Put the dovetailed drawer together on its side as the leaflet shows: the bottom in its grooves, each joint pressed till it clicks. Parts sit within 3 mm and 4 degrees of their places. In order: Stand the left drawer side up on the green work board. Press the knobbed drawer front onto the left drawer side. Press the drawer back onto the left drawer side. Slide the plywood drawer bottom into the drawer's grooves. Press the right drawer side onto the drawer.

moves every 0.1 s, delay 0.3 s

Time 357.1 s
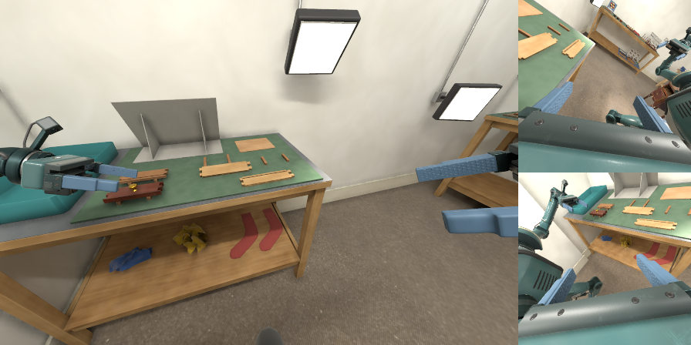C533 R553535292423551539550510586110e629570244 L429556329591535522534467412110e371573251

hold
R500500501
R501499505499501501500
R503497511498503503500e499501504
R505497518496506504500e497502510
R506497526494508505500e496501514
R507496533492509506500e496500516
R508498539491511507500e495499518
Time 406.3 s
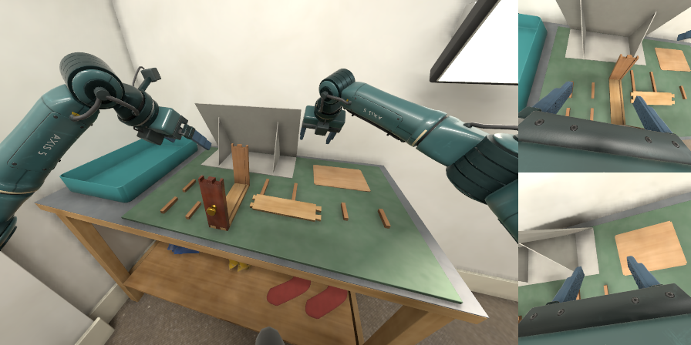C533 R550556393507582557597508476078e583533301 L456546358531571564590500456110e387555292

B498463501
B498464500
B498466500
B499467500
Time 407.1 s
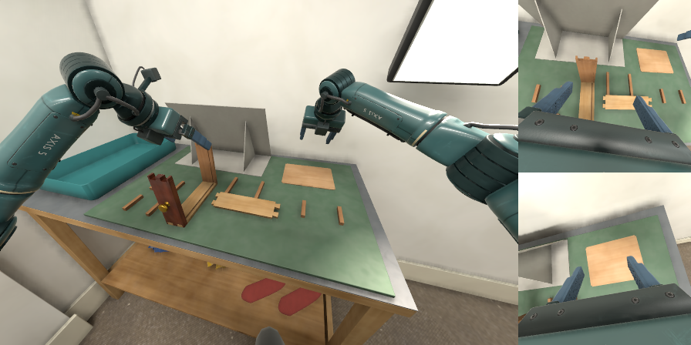C533 R550556393507582557597508476078e585533301 L456546358531571564590500456110e389555292

B499482501
B499486501
B500490500
B500494499
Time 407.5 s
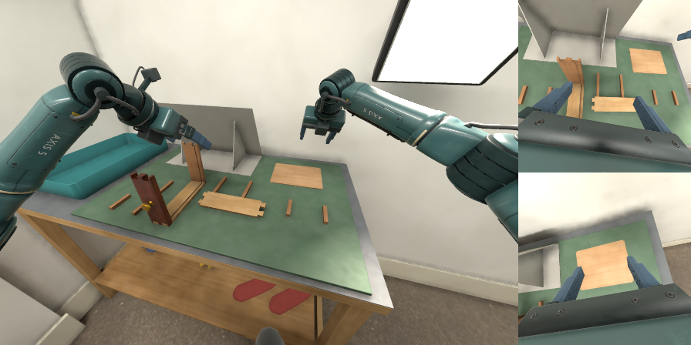C533 R550556393507582557597508476078e585533301 L456546358531571564590500456110e389555292

hold
hold
hold
hold
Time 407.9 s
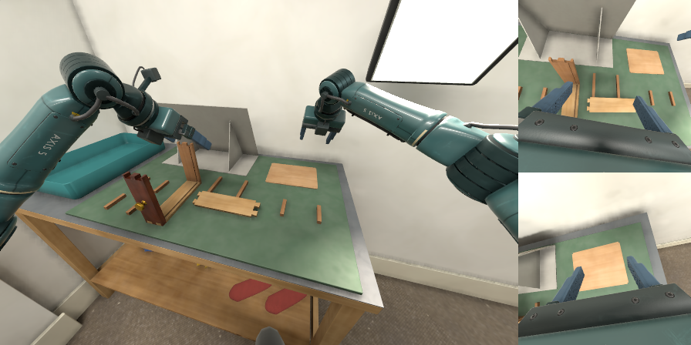C533 R550556393507582557597508476078e585533301 L456546358531571564590500456110e389555292

hold
R500504500500500500494 L507496506500500500460
R500510500 L515494514500500500460
R501525499 L525501523500500500460
R500539499 L532510530500500500460
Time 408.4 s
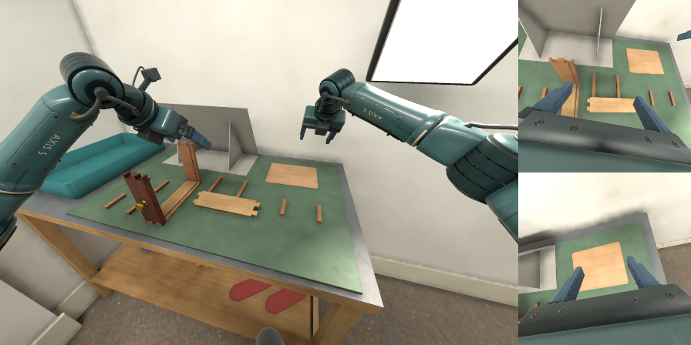C533 R550556393507582557597508476078e585533301 L456546358531571564590500456110e389555292

R501546499 L536517533500500500460
R500547499 L536520533500500500460
R500545499 L535523532501500500460
R500541499 L534525532501500500460
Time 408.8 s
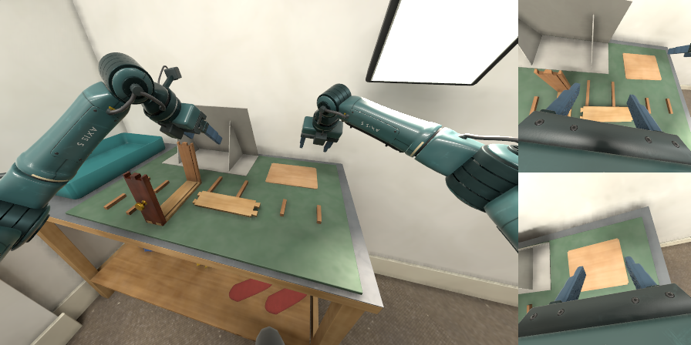C533 R550568393508582557597508476072e588541301 L468548369531571563590500456077e402554302

R500531499 L534528532501500500460
R500520499 L533529530501500500460
R499510499 L531531529500500500464
R500503500 L529533528
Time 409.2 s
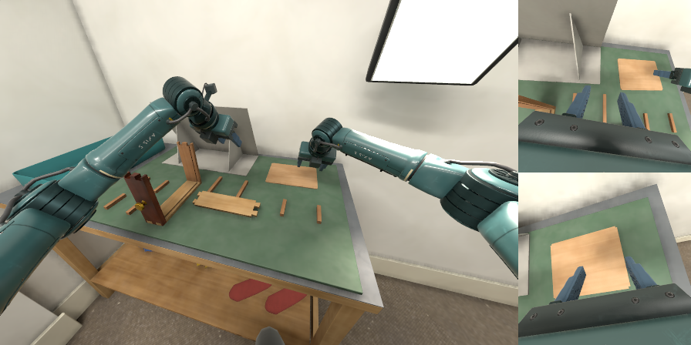C533 R550585393508582557597508476072e589547300 L482556381531571563590500456045e413556307

R500500500 L528537527
L526540524
L521540519
L515538514
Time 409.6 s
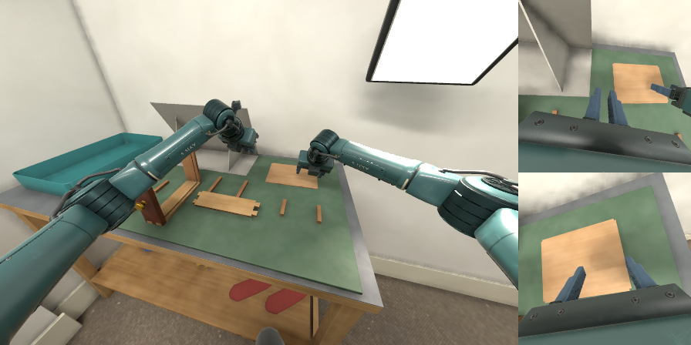C533 R550591393508582557597508476072e589550300 L497571395531571563590500456005e431559312

L508530508
L503520503
L500510501
L500504500
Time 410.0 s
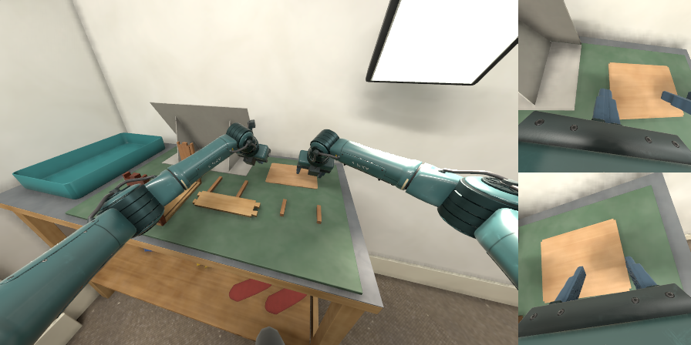C533 R550591393508582557597508476072e589550300 L506588402531571563590500456000e441563311

hold
hold
hold
hold
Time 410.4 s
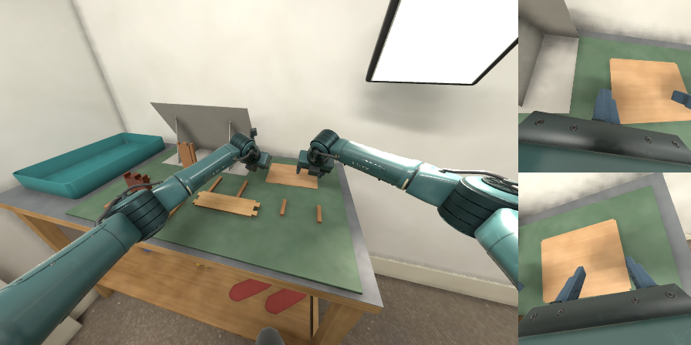C533 R550591393508582557597508476072e589550300 L506592403531571563590500456000e441565311

hold
R504502500 L503506497
R507504501500501500500 L506512495
R506507501 L505515496
R502510500 L502514499
R500512499 L500512500
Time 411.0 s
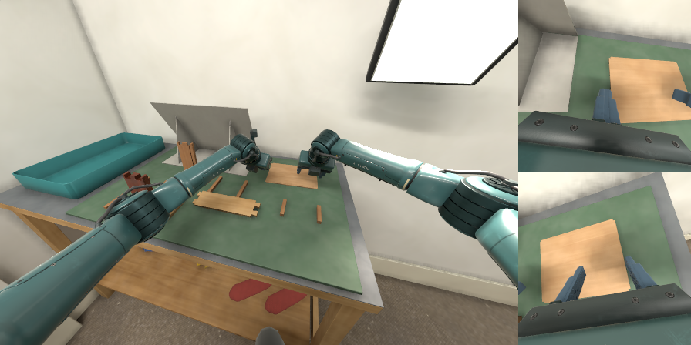C533 R551591393508582557597508476072e590550300 L507593402531571563590500456000e441565311

R499511500 L501510500
R500507500 L501507500
hold
hold
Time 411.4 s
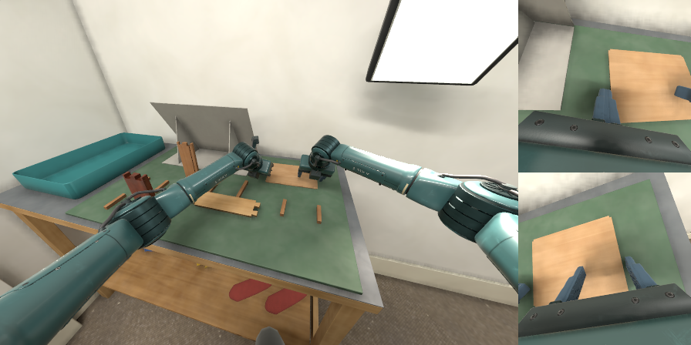C533 R552596393508582557596508475072e590552300 L508599401531571563590500456000e441568310

hold
R500503500
R500504500
R500505500
R500505500499500500500
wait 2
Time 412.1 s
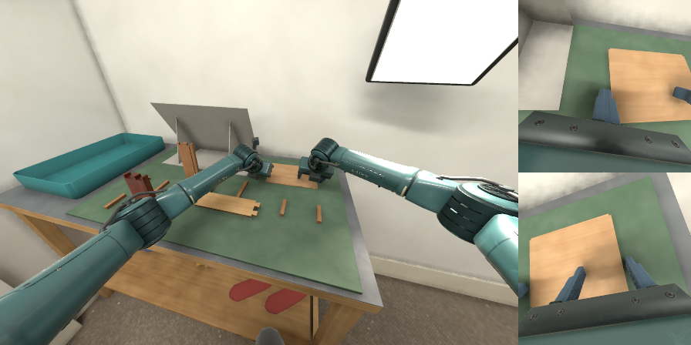C533 R552597393509581558597508475072e590553300 L508599402531570564590500456000e441569310

R499503501 L501504499
R498502501 L502503499
R497502501 L503503499
R495502501 L504503499
R494502502
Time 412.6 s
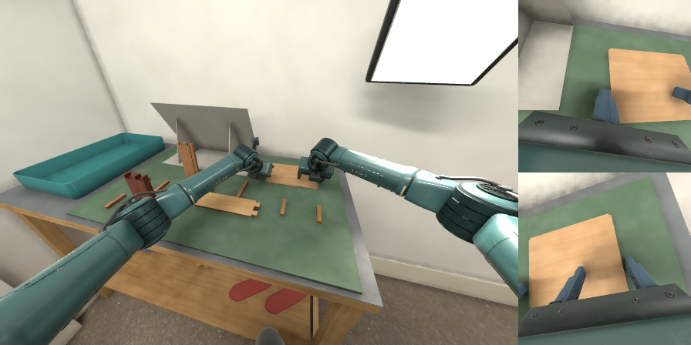C533 R552597393509581557597507475072e590553300 L508599402531570564590500456000e441569310

L502503499
R497502501 L502503500
hold
R497500500
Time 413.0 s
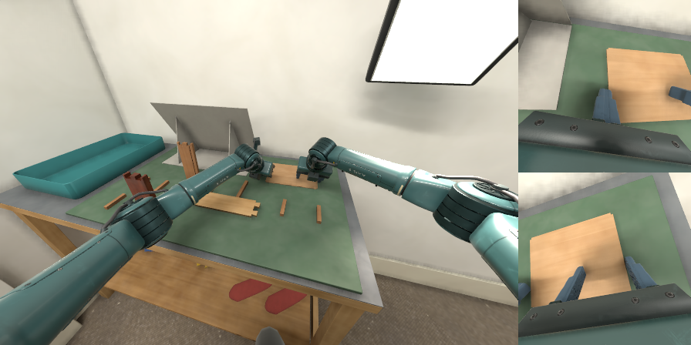C533 R551597394509582557596507475072e588553301 L509599401531570564590500456000e442569310

R497498500
R497494501501499503500
R497490501501499505500
R498485501502500509500
R498480501503500514500
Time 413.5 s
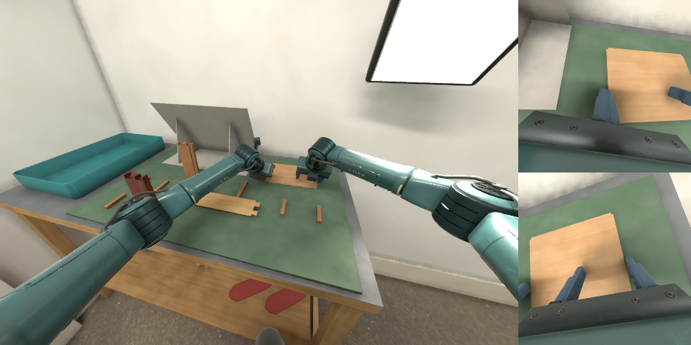C533 R551597393509582557596507474072e588553300 L509599401531571564590500456000e442568310

R497476501505500517500
R497475501505499518500
R497479501504498516500
R497485500502497512500
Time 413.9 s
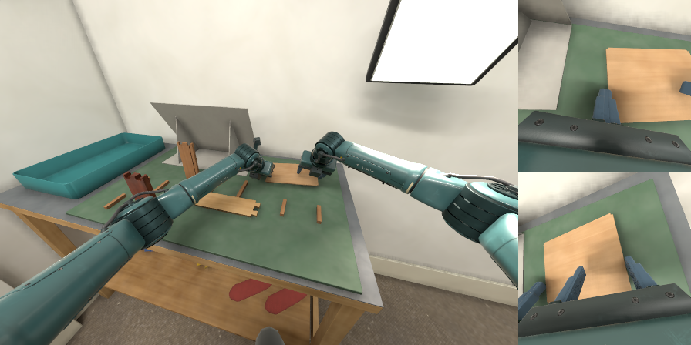C533 R551591394499581559595519475072e592552299 L509599401531571564590500456000e442568310

R498487500502496510500
R498486500502495509500
R495482500501492505500
R491477501501489501500
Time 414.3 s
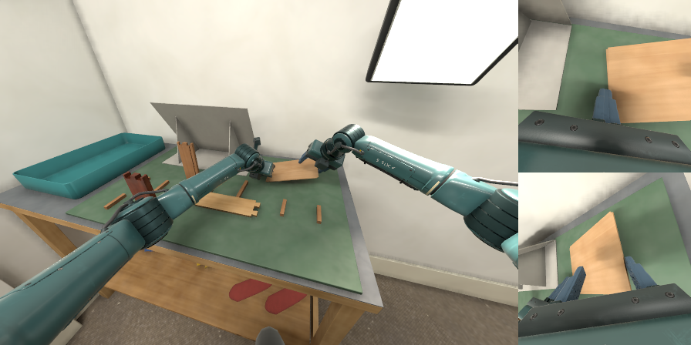C533 R549581393479574563588542480072e599553294 L509599401531571564590500456000e442568310

R486475501500488496500
R482475501500487492500
R479477502500486490500
R477478502500485489500
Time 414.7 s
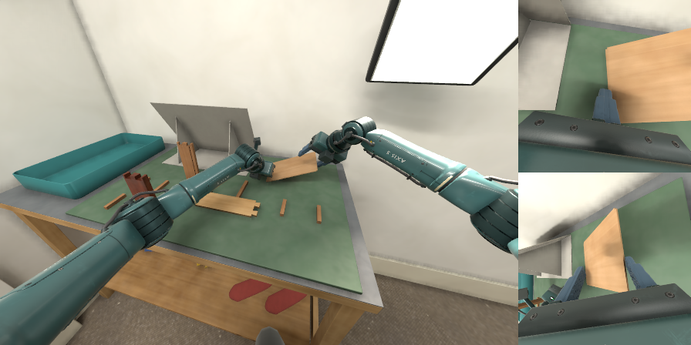C533 R546573393466572561588547493072e598550296 L509599401531570564590500456000e442568310

R474479502501484488500
R473481502502485489500
R473483503503486490500
R474486503503486491500 L499503500
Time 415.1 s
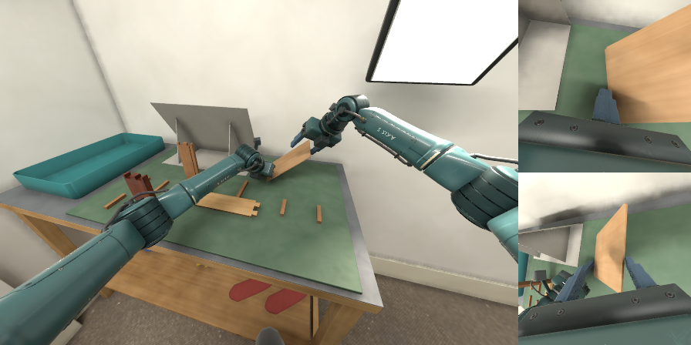C533 R538563394465577554593535510072e590544300 L509599401531570564590500456000e442568310

R477490502503487492500 L497500499
R480492502503490493500 L493496498
R483494502503492494500 L490488491
R487495501503493495500 L490481484
